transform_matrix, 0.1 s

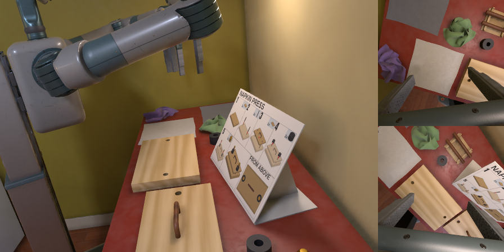R 518 -170 359, 0 0 -100, 26 -97 0, 128. L 600 121 303, 0 0 -100, 0 -100 0, 128. Base. Camera 18 -1166 565, 40 84 -36, 87 -47 -14
right matrix: 0.965 0.261 0.003 0.518 0.261 -0.965 -0.003 -0.170 0.002 0.003 -1.000 0.359; gripper: 0.128
left matrix: 1.000 0.001 -0.002 0.600 0.001 -1.000 0.002 0.121 -0.002 -0.002 -1.000 0.303; gripper: 0.128
base: 0.000 0.000 0.000

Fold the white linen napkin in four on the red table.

right matrix: 0.965 0.261 0.003 0.519 0.261 -0.965 -0.004 -0.169 0.002 0.005 -1.000 0.359
left matrix: 1.000 0.001 -0.002 0.601 0.001 -1.000 0.001 0.121 -0.002 -0.001 -1.000 0.303
base: 0.005 -0.028 0.057
